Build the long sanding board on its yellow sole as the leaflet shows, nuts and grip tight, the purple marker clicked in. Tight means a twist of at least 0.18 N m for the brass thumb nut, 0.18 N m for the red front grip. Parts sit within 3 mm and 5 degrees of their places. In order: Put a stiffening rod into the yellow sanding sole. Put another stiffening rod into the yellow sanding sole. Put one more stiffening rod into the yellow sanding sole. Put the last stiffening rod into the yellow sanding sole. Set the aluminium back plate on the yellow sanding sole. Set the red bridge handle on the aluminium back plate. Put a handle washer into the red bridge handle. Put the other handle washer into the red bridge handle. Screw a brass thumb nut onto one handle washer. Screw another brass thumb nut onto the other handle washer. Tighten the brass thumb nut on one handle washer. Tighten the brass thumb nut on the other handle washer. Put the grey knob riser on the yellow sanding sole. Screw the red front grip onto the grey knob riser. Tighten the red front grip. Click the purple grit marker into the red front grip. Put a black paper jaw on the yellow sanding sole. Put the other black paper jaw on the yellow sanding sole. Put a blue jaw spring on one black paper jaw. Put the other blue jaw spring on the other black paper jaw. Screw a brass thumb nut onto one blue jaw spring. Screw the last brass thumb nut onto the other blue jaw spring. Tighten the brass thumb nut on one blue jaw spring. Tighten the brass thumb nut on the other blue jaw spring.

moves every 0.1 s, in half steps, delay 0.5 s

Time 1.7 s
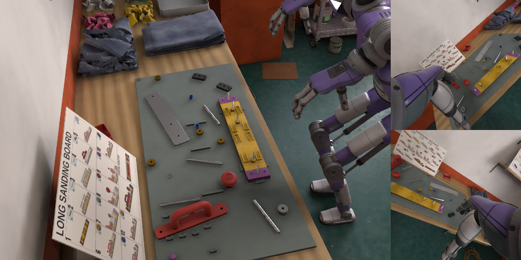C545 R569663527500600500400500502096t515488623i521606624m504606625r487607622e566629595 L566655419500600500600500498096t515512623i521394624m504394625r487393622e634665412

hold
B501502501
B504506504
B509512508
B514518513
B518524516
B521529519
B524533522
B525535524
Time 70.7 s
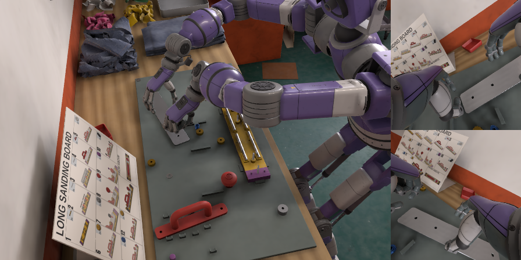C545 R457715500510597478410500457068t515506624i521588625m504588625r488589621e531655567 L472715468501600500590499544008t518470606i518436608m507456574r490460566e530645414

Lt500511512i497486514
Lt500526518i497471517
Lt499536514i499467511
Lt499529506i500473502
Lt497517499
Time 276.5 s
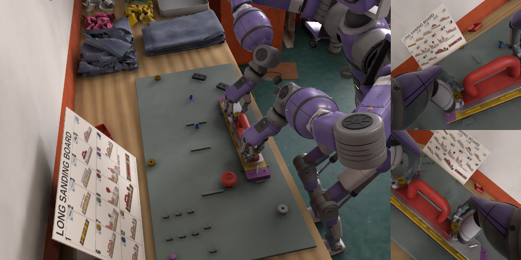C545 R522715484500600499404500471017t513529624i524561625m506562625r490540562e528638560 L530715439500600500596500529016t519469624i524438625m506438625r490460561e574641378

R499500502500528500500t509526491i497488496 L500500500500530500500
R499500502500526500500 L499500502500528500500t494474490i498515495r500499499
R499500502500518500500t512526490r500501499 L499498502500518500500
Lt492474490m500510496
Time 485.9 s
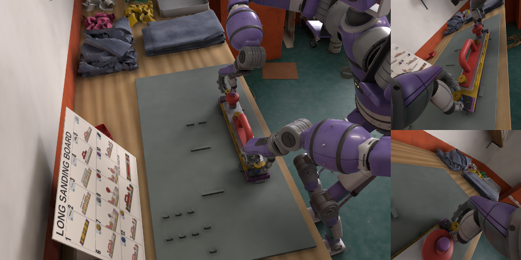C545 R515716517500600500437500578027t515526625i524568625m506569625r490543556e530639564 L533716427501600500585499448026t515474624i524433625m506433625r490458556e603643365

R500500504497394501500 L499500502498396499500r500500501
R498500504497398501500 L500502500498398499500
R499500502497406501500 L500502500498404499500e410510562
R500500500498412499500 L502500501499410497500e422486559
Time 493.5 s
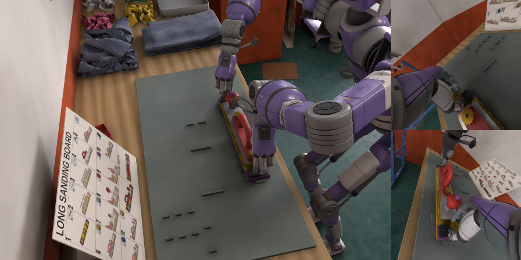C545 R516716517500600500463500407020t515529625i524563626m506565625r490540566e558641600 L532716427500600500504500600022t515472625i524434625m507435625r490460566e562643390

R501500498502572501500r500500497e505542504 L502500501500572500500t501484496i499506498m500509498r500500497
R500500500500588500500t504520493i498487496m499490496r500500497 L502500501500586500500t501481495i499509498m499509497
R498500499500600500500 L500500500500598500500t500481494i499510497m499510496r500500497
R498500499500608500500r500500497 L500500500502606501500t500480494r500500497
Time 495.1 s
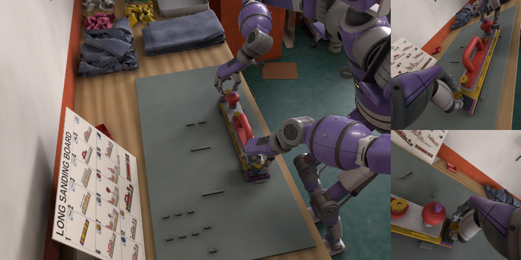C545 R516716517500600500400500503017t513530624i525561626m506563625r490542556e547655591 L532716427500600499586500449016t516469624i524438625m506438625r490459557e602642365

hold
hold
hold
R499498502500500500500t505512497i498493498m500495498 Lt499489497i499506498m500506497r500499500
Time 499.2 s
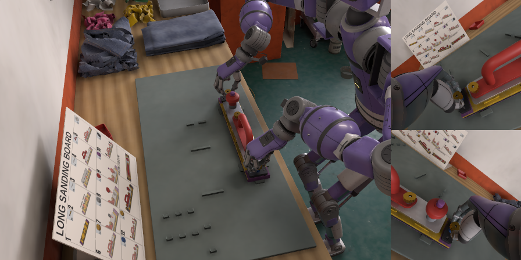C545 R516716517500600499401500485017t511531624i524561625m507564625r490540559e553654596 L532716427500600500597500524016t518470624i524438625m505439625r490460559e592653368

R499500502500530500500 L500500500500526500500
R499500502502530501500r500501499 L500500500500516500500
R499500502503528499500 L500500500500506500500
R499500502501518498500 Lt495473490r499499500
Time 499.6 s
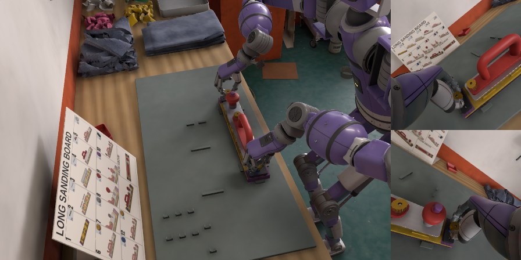C545 R516716517500600500400500505016t512531624i525561625m505564625r490541557e548655591 L532716427500600500600500505016t518469624i523437625m505439625r490458556e598652366

hold
R501500503500502500500
L499500502
Rt506520493i498491497m500490496 Lt496480493i499511496m500508496
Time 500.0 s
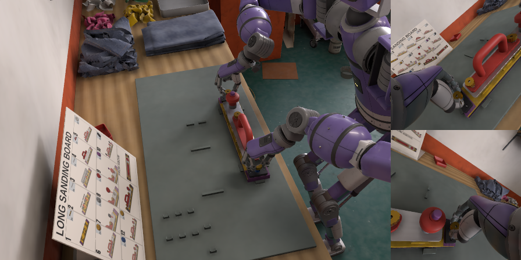C545 R516716516499600500403500526016t514531624i524561625m505564625r490543556e543657586 L532716427500600500600500491016t518469624i523437626m505439625r490458556e602652365

R499500502t502507498i499497499m500496499 Lt498493498i500504499m500503499
R499500502500498500500t500499500i500501500m500501500 L499500502500498500500t500501500i500499500m500499500
R499500502500492500500t500499500m500501500 L499500502500492500500t500501500i499499500e494494499
R501500503500480500500t501499500i500502500m500502500 L499500502500484500500t500501500i499498500m500498500
R501502503501448498500t501499500i500502500m500502500 L500500500500462500500t499501500i500497500m500498500
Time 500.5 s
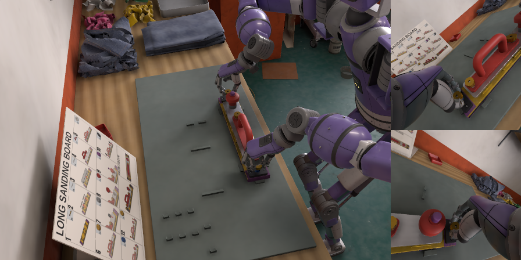C545 R516716516500600500405500531016t514531624i524561625m505564625r490543556e541658584 L532716427500600500600500491016t518469625i523437625m505440625r489457556e602652365

R502502501501416498500t501495500i500506500m500506500r500499502e563476568 L502500501500438500500t499505500i500494500m500493500r500501502
R502500501498396499500t501493500i499507500r500499505 L500500500500426500500t498507500i500494500m501491500r500501505
R499498502497400501500t501495500i499506500m501503500r500497506 L499500502500430500500t497505500i500496500m501493500r501503507
R499498502497436503500m501501500r500498506 L500500500498456499500m501497500r501502507
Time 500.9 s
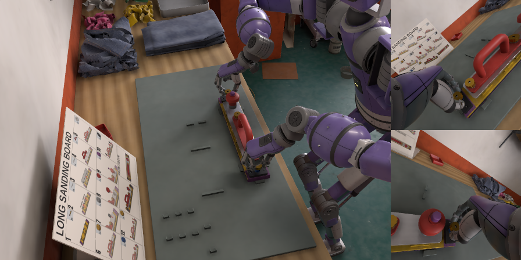C545 R516716517500600500404500527020t513529624i525562625m505565625r490543556e542658585 L532716427500600500600500495020t519472625i523436626m505438625r489457556e601651365

Rr500499505 L500500500498482499500t498499500
R501498498r500500504 Lr500500503e492494503
hold
hold
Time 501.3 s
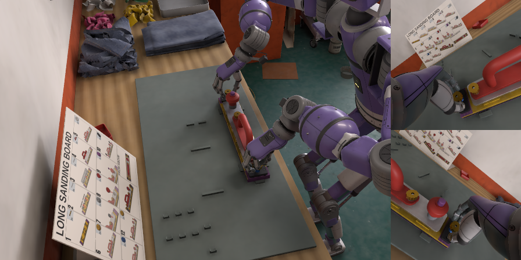C545 R516716517501600501405501468031t514523624i524569625m505571625r490542559e553654596 L532716427500600501593500537032t517477625i523430626m505430625r489458559e592653368

Rt500501500r500500501 Lr500500501
hold
Rt500505500i500496500m500495500 Lt500493500i501506500m500505500
L498500499
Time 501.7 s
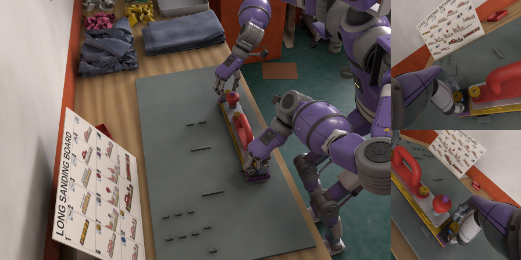C545 R516716517500600500413499451034t515522624i524571625m506571625r490540565e559652601 L532716427500600500587500549033t515477625i523429626m506429625r490460565e586655371

R499502502t500504500i500496500m500495500 Li500506500m500505500
Rt500504500i500496500m500495500 Lt500494500i500506500m500505500
Rt500504500i500496500m500495500 Lt500499499i500506500m500505500
Ri500496500m500495500 L498500499500502500500i500506500m500505500
R500500500501504498500t500499500i500496500m500500499 L498500499500504500500t500497499i500503499m500501500
R502500501501508498500t500506498i500498499m500497498 L500500500500506500500t501484496i499506498m500504498r500500499
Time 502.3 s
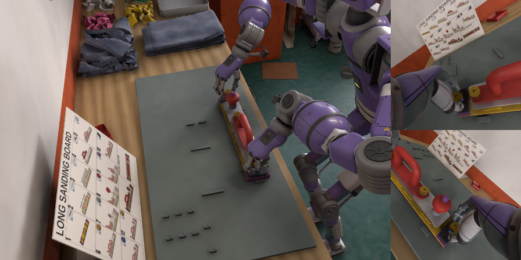C545 R516716517500600499413499451027t515526624i524568625m506567625r490540566e559652601 L532716427500600500587500549025t515473625i524433626m506432625r490460566e585654371

R503500499500512500500t501517495i499494498m500492496r500500497 L502500501500512500500t503473492i498510496m500508496r500500497
R501500498500520500500t502525491i498489496m499487495 L500500500500522500500t503467487i497514494m500512494
R500498500500526500500t502519494i498491497m499489496r500500497 L500500500500528500500i497515494r500500497
R500498500500528500500t503519494i498490497r500500497 L498500499500528500500t502469488r500500497
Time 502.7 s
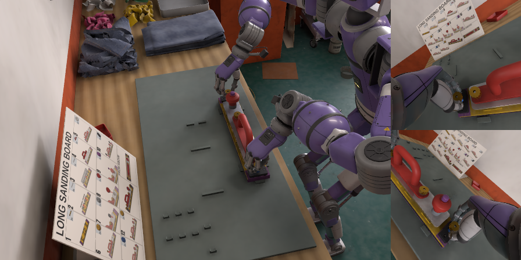C545 R516716517500600499413499451021t515528625i524564625m506564626r490540566e559652601 L532716427500600500587500549020t515473625i524438626m506437626r490460566e585654371

R500500500502528501500t504517495i498491498r500500497e475498482 L498500499500528500500t501470488
R500500500502528501500t505519494i499491497m500489496 L500500500500530500500r500500497
R500498500500528500500t506521493i498490497m500487495r500500497 L500498500502530501500
R499500502500530500500t507524491i498489496m500486494 L499498502502530501500t498470488r500499497
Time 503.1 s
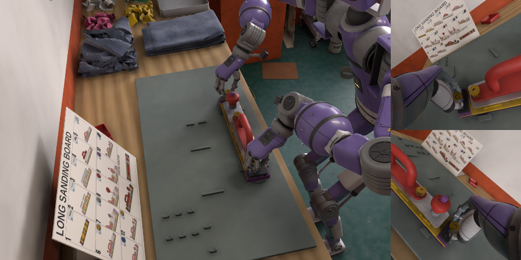C545 R516716517500600500408500460018t514531624i524563625m506563625r490540564e557653599 L532716427500600500591500540016t516470625i524438626m506438625r490460564e588654370

R499500502500530500500t508526490i498489496m500485493r500501497 L499500502499528502500e521488492
R499500502500530500500i498489496 L499500502499530502500
R499500502500530500500t510525490r500501498 L499500502500530500500t496470488m499510496r500499498
R499500502501530498500 L499498502500530500500
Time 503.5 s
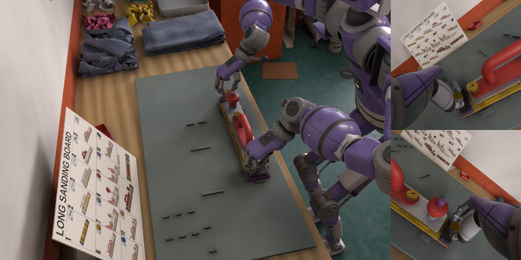C545 R516716517500600500402500478017t512531624i524562625m506563625r490540561e553653596 L532716427500600500598500521016t518470625i524438626m506439624r490460561e594653368

R499500502501524498500t512526490m498484493r500501499 L499498502500522500500
L498500499t495471488m501511495r500499499
L498500499500504500500
Rt513526490r500501499 Lt494471488
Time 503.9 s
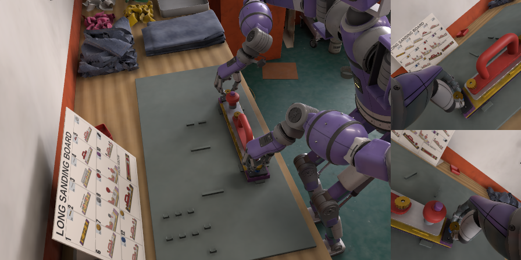C545 R516716517500600499400500499016t510531623i525561625m507564625r490541558e549655592 L532716427500600500600500501016t519470625i524438626m506439624r490459558e599651366

hold
Rt507514496i498494498m500492497 Lt496485496i499507498m500506498
R500500500500500500500t499500500i499500500m501500500r500499501 L499500497500498500500t500499500i500499500m499500500
R500500500500496500500t500499500i500501500m500501500r500499501 L499500497500494500500t500501500m500499500
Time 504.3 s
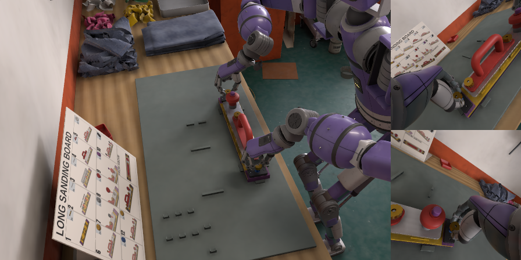C545 R516716517500600499401500514016t510531623i525561625m507564625r490542556e545656589 L532716427500600500599500486015t519469625i524439625m505439625r490458556e602651365

R500500500500490500500t500499500i500502500m500502500 L500500500500490500500t499501500i500498500m500498500
R501500503500468500500t501499500i500502500m499502500 L500500500500470500500t499501500i500498500m500498500
R500500500500436500500t501498500i500502500m500503500 L500500500500438500500t499502500i500498500m500497500
R500500500500414500500t503493500i500507500m500505500r500499504 L500500500500414500500t497507499i499492500m500492500r500502504e424514527
R501500503500408500500t504494500i499507500r500499505 L499500502500408500500t496506499i499494500m501494500r500501505
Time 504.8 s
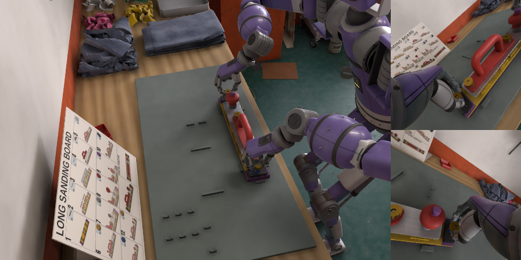C545 R516716517500600499401500514017t510531624i525562625m507564626r490543555e545656589 L532716427500600500599500486017t520470625i524438626m506438625r490457556e602650365

R499498502499426502500i499505500r500498506 L499500502498426499500t496504499r500500506
R498498499497462501500t503499501r500499506 L500500500498462499500r500501506
Lt498499500r500501505
Rr500500503
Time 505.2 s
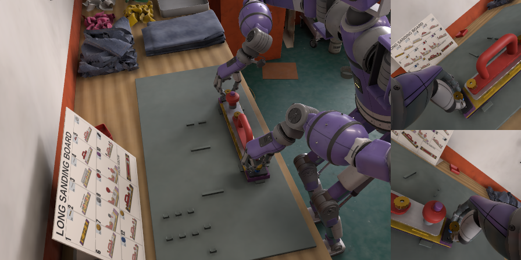C545 R516716517500600500401500490022t510528624i525564625m506567626r490542556e551655594 L532716427500600500599500510022t520473625i524435626m506436625r490457556e597652366

hold
Rt500506500i500496501m500494500 L501500503t500495500i500506500m500505500r500500501
L501500503
Rt500506499i500496500m500494499 Lt500495500i500506500m500505500
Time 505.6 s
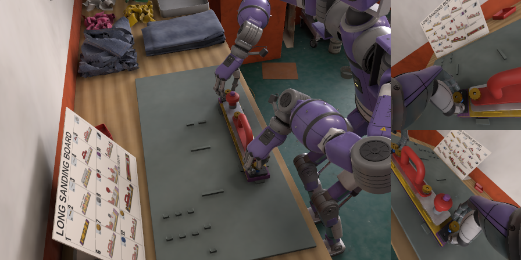C545 R516716517500600500417500444033t514523624i524571625m507571626r490540563e560652601 L532716427500600500583500556033t516478624i523429626m506430625r490458562e583655373

Rt500505500i500493500m500494500 Lt500496500i500506500m500505500
Rt500502500i500493500m500494500 Lt500496500i500506500m500505500
Rt500499500m500499500 Lt499500500i500502499m500501500
R500500500500504500500t501505499i499497499m500496498 L500500500500504500500t501490497i499506498m500504498r500500499
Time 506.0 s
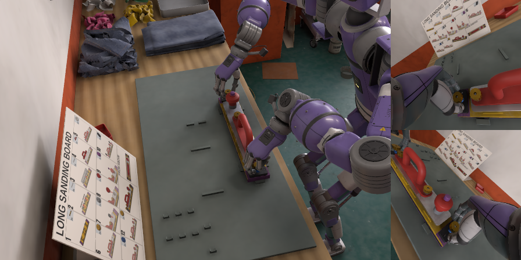C545 R516716517500600500417500444031t515524625i524570625m507570626r490540566e560652601 L532716427500600500583500556031t515476624i523430626m506430625r490459565e583655373

R502500501500506500500t502517495i498493497m499492496r500501498e496494498 L502502501500506500500t502479493i498510496m499509496r500500497
R502500501500512500500t503527491i498489496m499487495r500500497 L502500501500512500500t503471489i498514495m499512494
R500498500500520500500t502521493i499490496m499489495 L500500500500520500500t503473490i498514495r500500497
R500498500500526500500t503521493i498489496m499488495r500500497 L500500500500526500500i498515495m500513494r500500497e524488487
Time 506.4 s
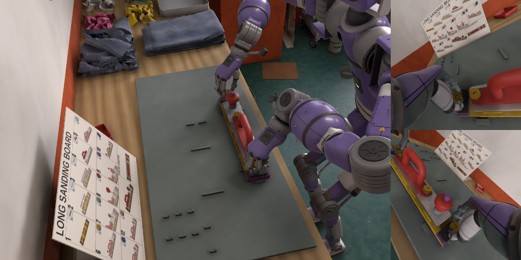C545 R516716517500600500417500444020t515528625i524563626m507564626r490540566e560652601 L532716427500600500583500556021t515472625i524437626m507436626r490459566e583655373

R500498500500530500500t504523492i498488496m499487494r500500497 L500498500500528500500t502474490
R499498502500530500500t506526490i497488496m499485493 L500498500500530500500t501474490r500500497
R499500502500528500500t507527489i497487495m500484493r500500497 L499500502502530501500
R499500502502528501500 L499500502502528501500m499511496r500499497
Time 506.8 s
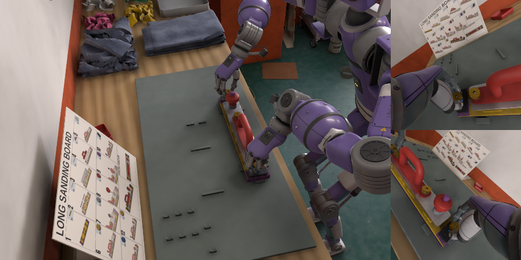C545 R516716517500600500415500448018t514530624i524562626m506563626r490541564e559652601 L532716427500600500585500552017t516470624i524438625m506437625r490459563e584655372

R499498502502530501500t508527489r500501497 L499498502500528500500
R500498500500528500500 L499498502500528500500t497474490r500499498
R500500500500528500500 L499500502500528500500
R499500502500528500500t509527489r500501499 L501500503502530501500t495474490r500499498
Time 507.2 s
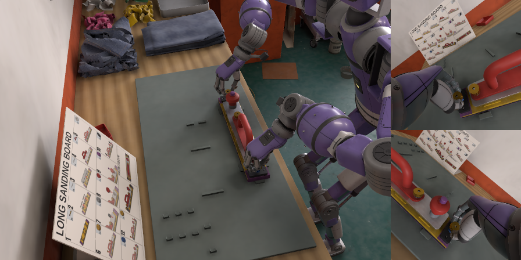C545 R516716517500600499406500466017t512531624i524561625m506563626r490540561e556653599 L532716427500600499594500534016t518470624i524438625m506438624r490459560e590653369

R499500502500530500500e474500475 L499500502502530501500
R499498502501524498500 L499498502500522500500
Rt512527490r500501499 L499498502500512500500
Lt493474490i498516494m501508496
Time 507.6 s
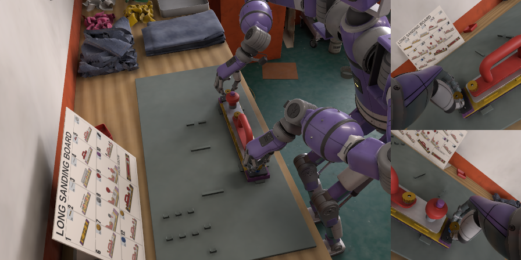C545 R516716517500600500401500486017t512531624i524561625m507563626r490541557e552655595 L532716427500600500599500515015t520470624i524438626m505440624r490458557e596652367

hold
Rt513528489m498484492 Lt492474489
R501500503t507514496i499494498m499491497 Lt495486496i498507498m500505498
R501500503500500500500t499500500i500499500m501500500 L501500503t501500500i499499500m499501500
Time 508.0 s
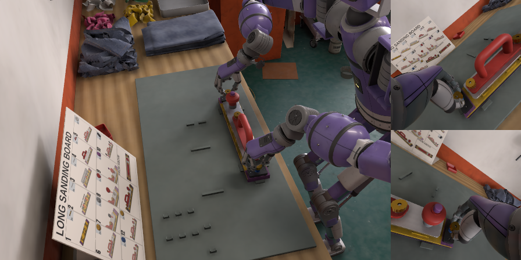C545 R516716517500600500400500505016t510531623i524561625m507563626r490542557e547655591 L532716427500600500600500496015t520469624i524438626m505440624r490457556e600652365

R501500503500496500500t500499500i500501500m501501500 L501500503500496500500t500501500i499498500m499500500
R501500503500490500500t500499500i499502500m500502500 L501500503500490500500t500501500i499498500m500499500
R501500503500474500500t501499500i499502500m500502500 L501500503500474500500t499502500i500498500m500498500e477500507
R502500501500450500500t500498500i500502500m500503500 L500500500500452500500t499502500i500497500m500497500
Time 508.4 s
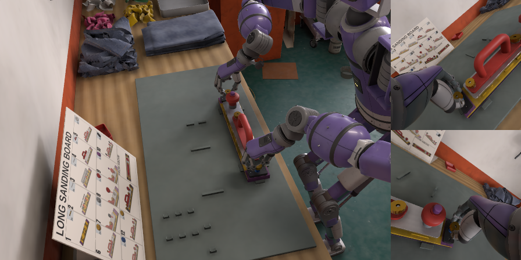C545 R516716517500600500400500506016t510531624i524561625m507563626r490543556e547655590 L532716427500600500600500494015t520469624i525439625m506439624r490457555e601651365

R502500501500436500500t502493500i500508500m500506500r500499504 L500500500500436500500t497507500i500493500m501492500r500501504
R500500500500432500500t503494500i500509500m499505499r500499505 L500502500498430499500t496505500m501492500r500502506e430514528
R500498500499444502500t504496500i500506500m499503499r500499505 L500500500498444499500t496503500m501494500r500503507
R500498500497470501500i500501500r500499505 L498500499498472499500m501498500r500501506
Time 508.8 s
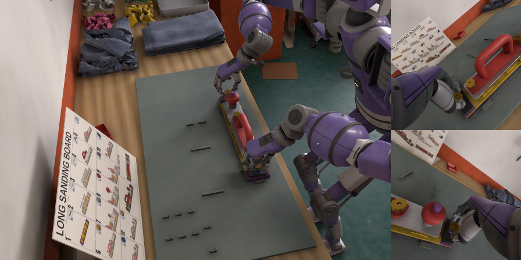C545 R516716517500600500400500500021t510529624i524564625m508565626r490543556e548655591 L532716427500600500600500500019t521472624i524436626m505438625r490457555e600652366

Rt502500500r500499505 Lt498500500r500500505
Rr500499504
hold
Rt501504500i500495500m500495500r500500501 Lt500495500i500506500m500504500
